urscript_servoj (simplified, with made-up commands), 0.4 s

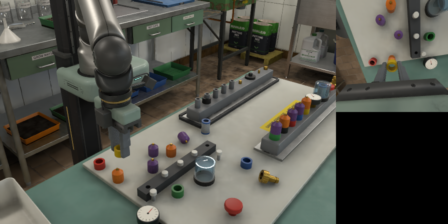R joints 39 45 12 75 -10 61 -111, 569 -332 100, 0 0 -100, 100 -8 0, 28. Torso joints 529. Camera 1079 -722 542, -59 65 -48, 74 68 0
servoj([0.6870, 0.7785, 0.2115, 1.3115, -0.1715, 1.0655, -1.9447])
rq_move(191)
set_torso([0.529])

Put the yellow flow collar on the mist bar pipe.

servoj([0.5592, 0.6280, 0.1970, 1.5381, -0.1401, 0.9897, -1.6724])
rq_move(255)
